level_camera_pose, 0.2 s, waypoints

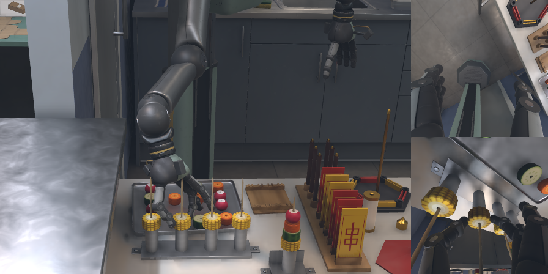R -41 760 1256, 28 91 -30, 72 1 69, 38, tips 0 -29 145, 23 78 145, 0 26 146, -23 78 145. L 415 575 1839, 0 100 0, -57 0 -82, 126, tips 0 76 145, 23 -74 147, 0 -74 147, -23 -74 147. Base. Camera 855, 1 41 91, 100 -2 0
R490690564528591470572501569038t500500500i500500500m500500500r500500500 L604644710500600500443500418126t500500500i500500500m500500500r500500500 B500500500

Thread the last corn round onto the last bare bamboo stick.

R490690564527592470572501569023t500503500m500496499
